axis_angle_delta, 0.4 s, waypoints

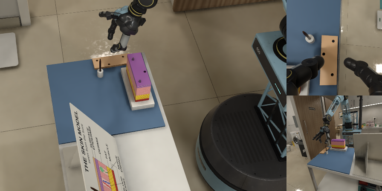R 769 -159 947, 42 -9 -90, 2 -99 11, 38, tips 0 -32 176, 30 124 157, 0 29 178, -30 124 157. Camera 1026 1064 2237, -19 -58 -79, -97 22 7

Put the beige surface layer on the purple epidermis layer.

position: 0.0 -0.1 -8.3; rotation: 0.19 0.98 -0.02 24.5; gripper: 3.8; thumb: 0.0 0.0 0.0; index: 0.0 0.0 0.0; middle: 0.0 0.0 0.0; ring: 0.0 -0.1 0.0
